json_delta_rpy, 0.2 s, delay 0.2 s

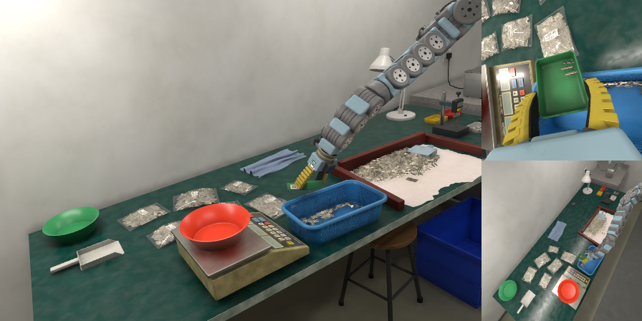R -530 196 895, -26 42 -87, 96 10 -25, 76. Base. Camera -1266 -761 1503, 42 83 -37, 86 -49 -13

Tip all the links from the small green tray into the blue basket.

{"arm": {"position": {"x": -8.6, "y": -1.6, "z": 8.2}, "rotation": {"roll": -5.6, "pitch": 3.1, "yaw": -5.6}, "grip": 0.72}}
